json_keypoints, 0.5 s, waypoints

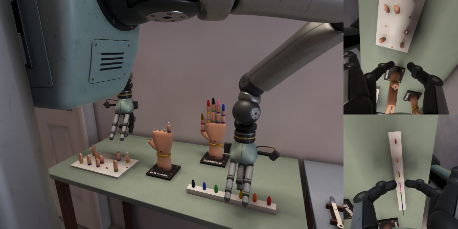R 360 -320 68, -9 0 -100, -100 1 9, 16, tips 0 -18 129, 23 103 129, 0 16 131, -23 103 129. L 447 161 159, -2 0 -100, 98 18 -2, 27, tips 0 23 144, 23 -97 134, 0 -22 147, -23 -99 133. Base. Camera -251 -394 473, 86 43 -27, 43 -90 -5
{"right": {"points": [370.1, -320.2, 187.5, 377.4, -320.2, 66.4, 342.0, -319.9, 69.5], "thumb": [0.0, -17.5, 129.0], "index": [23.0, 102.9, 128.8], "middle": [0.0, 15.7, 130.6], "ring": [-23.0, 102.5, 128.9]}, "left": {"points": [449.5, 161.7, 279.3, 470.0, 165.5, 158.7, 423.3, 157.2, 159.9], "thumb": [0.0, 23.2, 144.4], "index": [23.0, -97.5, 133.7], "middle": [0.0, -22.0, 146.7], "ring": [-23.0, -98.6, 132.8]}, "base": [0.0, 0.0, 0.000]}

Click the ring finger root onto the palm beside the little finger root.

{"right": {"points": [370.1, -319.8, 187.5, 377.3, -319.8, 66.4, 342.1, -319.5, 69.5], "thumb": [0.0, -17.4, 129.0], "index": [23.0, 102.8, 128.9], "middle": [0.0, 15.6, 131.0], "ring": [-23.0, 102.6, 128.8]}, "left": {"points": [444.4, 229.8, 209.0, 468.5, 230.2, 89.0, 420.1, 230.4, 89.1], "thumb": [0.0, 23.9, 144.2], "index": [23.0, -103.2, 128.3], "middle": [0.0, -22.5, 145.9], "ring": [-23.0, -103.1, 129.2]}}
